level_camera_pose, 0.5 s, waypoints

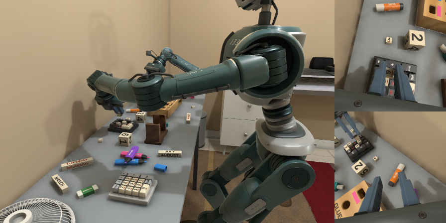R -120 276 1177, -55 64 -53, -69 0 72, 29. L -210 344 934, 19 78 60, 95 -1 -30, 15. Base. Camera 426, 0 35 94, 100 0 0
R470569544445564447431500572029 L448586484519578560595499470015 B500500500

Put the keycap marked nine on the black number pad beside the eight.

L448593484519577560595500470010
